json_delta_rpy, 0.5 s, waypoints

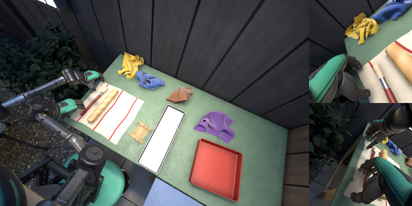R 393 150 791, -1 -1 -100, 99 -11 -1, 62, tips 15 8 125, 21 85 126, 4 86 125, -12 86 122, -28 88 110. L 603 139 786, -1 0 -100, -100 3 1, 62, tips 15 -8 124, 21 -86 126, 4 -86 125, -12 -86 122, -27 -85 110. Base. Camera 307 -365 1560, 41 15 -90, 45 -89 5

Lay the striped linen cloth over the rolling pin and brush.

{"right": {"position": {"x": 0.4, "y": 0.3, "z": -11.4}, "rotation": {"roll": 0.1, "pitch": 0.1, "yaw": 0.0}, "thumb": {"thumb_x": -0.1, "thumb_y": -0.5, "thumb_z": -0.4}, "index": {"index_x": -0.2, "index_y": -0.5, "index_z": -0.2}, "ring": {"ring_x": 0.0, "ring_y": 0.1, "ring_z": 0.0}, "little": {"little_x": 0.3, "little_y": -0.9, "little_z": 0.1}}, "left": {"position": {"x": -0.5, "y": 0.0, "z": -6.1}, "rotation": {"roll": 0.0, "pitch": 0.0, "yaw": 1.5}, "thumb": {"thumb_x": -0.2, "thumb_y": 0.1, "thumb_z": 0.2}, "index": {"index_x": 0.0, "index_y": -0.1, "index_z": 0.0}, "middle": {"middle_x": 0.0, "middle_y": -0.1, "middle_z": 0.0}, "little": {"little_x": -1.5, "little_y": -4.3, "little_z": -1.3}}}
